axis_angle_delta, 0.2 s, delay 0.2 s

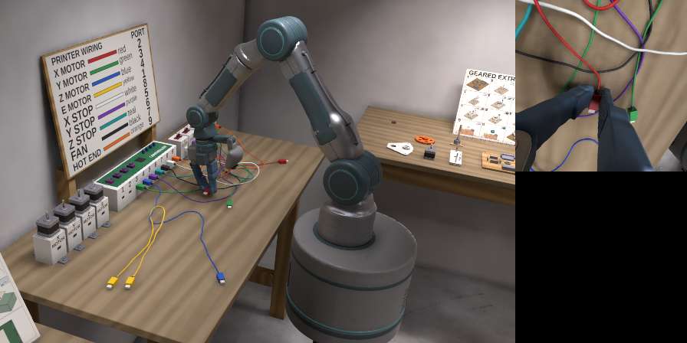R 485 -127 866, -16 1 -99, -98 9 16, 14. Base. Camera -115 1342 1701, 26 -86 -43, -94 -33 7

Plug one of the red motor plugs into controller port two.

position: 0.0 0.0 -1.3; gripper: 2.9
base: 0.0 0.0 0.0
